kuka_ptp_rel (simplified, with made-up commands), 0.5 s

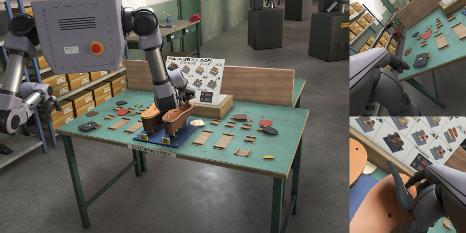R joints 2 9 90 -13 -60 39, 488 -387 146, 2 -1 -100, 84 -54 2, 58, tips 15 -5 124, 25 93 126, 5 44 74, -11 40 66, -27 38 59. L joints -38 15 135 10 -50 0, 306 289 220, 16 0 -99, -97 18 -16, 96, tips 15 10 124, 25 -100 126, 5 -104 126, -11 -40 66, -27 -37 59. Torso joints 662. Base. Camera -1262 -279 837, 92 -2 -40, -5 -100 -7

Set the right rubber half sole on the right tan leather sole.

R: GRIP(64.3)
R: SET_thumb({thumb_x -0.2, thumb_y -2.6, thumb_z -0.1})
R: SET_index({index_x 0.5, index_y 3.7, index_z 0.0})
